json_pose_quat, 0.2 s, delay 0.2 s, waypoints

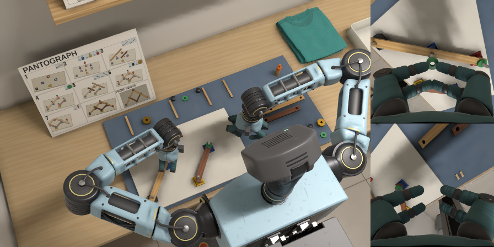R 329 -96 957, 0 0 -100, -60 -80 0, 25, tips 19 -21 109, 19 20 109, -19 20 109, -19 -20 109. L 359 172 910, 0 0 -100, 86 -50 0, 10, tips 19 13 109, 19 -13 109, -19 -6 107, -19 5 108. Base. Camera -139 309 2242, 41 -16 -90, -39 -92 -1
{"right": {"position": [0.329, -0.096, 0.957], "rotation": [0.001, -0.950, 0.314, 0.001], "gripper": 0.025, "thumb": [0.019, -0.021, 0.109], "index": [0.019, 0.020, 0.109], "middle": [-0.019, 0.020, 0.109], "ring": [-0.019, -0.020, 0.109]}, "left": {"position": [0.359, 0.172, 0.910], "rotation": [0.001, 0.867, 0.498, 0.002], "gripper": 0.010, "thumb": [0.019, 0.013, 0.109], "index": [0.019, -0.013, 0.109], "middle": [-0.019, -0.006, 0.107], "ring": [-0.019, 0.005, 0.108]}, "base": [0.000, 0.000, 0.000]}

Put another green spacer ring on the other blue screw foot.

{"right": {"index": [0.019, 0.021, 0.109], "middle": [-0.019, 0.020, 0.108], "ring": [-0.019, -0.020, 0.108]}, "left": {"position": [0.359, 0.173, 0.902], "rotation": [-0.001, 0.867, 0.499, 0.003], "gripper": 0.000, "thumb": [0.019, 0.008, 0.106], "index": [0.019, -0.003, 0.102], "middle": [-0.019, 0.000, 0.103], "ring": [-0.019, -0.001, 0.103]}}
